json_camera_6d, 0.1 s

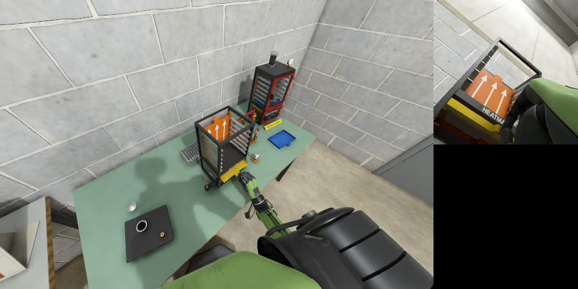R 115 158 763, -54 -54 65, -2 -76 -65, 0, tips 17 39 106, 19 51 107, 7 44 69, -10 41 61. Base. Head -20 49. Camera 1516, 0 -66 -75
{"arm": {"position": [0.115, 0.158, 0.763], "rotation": [-0.838, 0.369, -0.401, -0.024, -0.760, -0.650], "gripper": 0.000, "thumb": [0.017, 0.039, 0.106], "index": [0.019, 0.051, 0.107], "middle": [0.007, 0.044, 0.069], "ring": [-0.010, 0.041, 0.061]}, "base": [0.000, 0.000, 0.000], "head": [-0.353, 0.856]}

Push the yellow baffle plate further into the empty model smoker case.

{"arm": {"position": [0.101, 0.144, 0.775], "rotation": [-0.850, 0.349, -0.395, -0.016, -0.766, -0.643], "gripper": 0.000, "thumb": [0.018, 0.041, 0.105], "index": [0.019, 0.049, 0.106], "middle": [0.007, 0.044, 0.069], "ring": [-0.010, 0.041, 0.061]}, "base": [0.000, 0.000, 0.000], "head": [-0.354, 0.856]}
